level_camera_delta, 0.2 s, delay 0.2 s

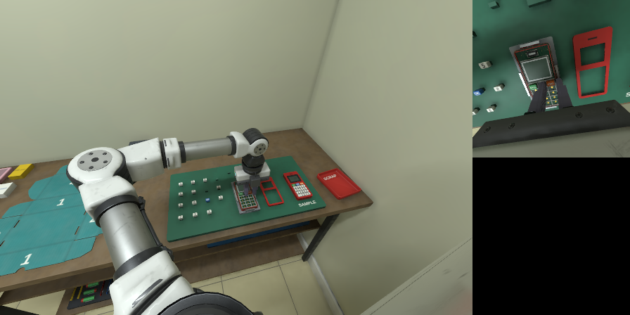R 52 526 414, 0 100 -1, 97 0 23, 20. Base. Camera 568, 0 66 76, 100 0 0

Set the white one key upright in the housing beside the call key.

R466485493500500500503 B500500500
